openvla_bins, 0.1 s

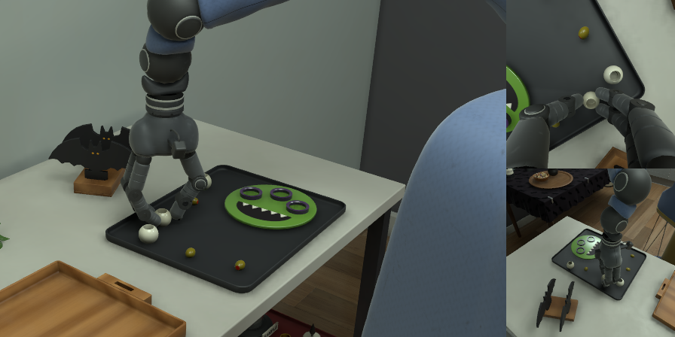R -151 69 1352, -6 91 42, -94 9 -33, 20, tips 0 -24 176, 15 17 178, -15 20 178. Camera 670, 6 -91 -42

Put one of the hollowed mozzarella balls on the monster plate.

128 128 128 128 128 128 9 128 128 128 128 128 128 128 128 128
